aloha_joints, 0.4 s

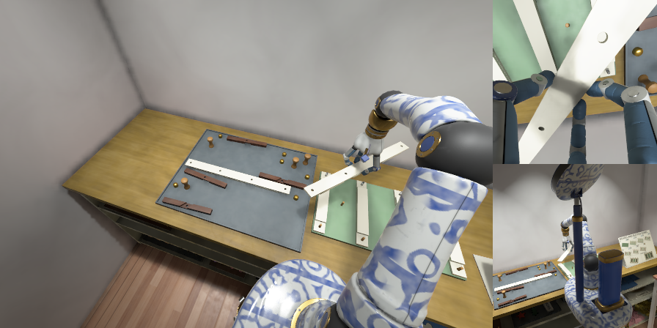R joints 14 40 15 79 -13 65 -43, 592 -51 182, -4 -4 -100, 68 73 -6, 35, tips 0 -35 147, 14 15 143, -14 15 143. Torso joints 573. Base. Camera 12 176 772, 60 21 -78, 33 -94 0
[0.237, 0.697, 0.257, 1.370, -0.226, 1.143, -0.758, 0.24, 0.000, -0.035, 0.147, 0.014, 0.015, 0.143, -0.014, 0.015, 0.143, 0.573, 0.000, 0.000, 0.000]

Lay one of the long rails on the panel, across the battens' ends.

[0.273, 0.817, 0.164, 1.209, -0.178, 1.172, -0.566, 0.14, 0.000, -0.015, 0.140, 0.007, 0.003, 0.138, -0.007, 0.004, 0.138, 0.573, 0.000, 0.000, 0.000]
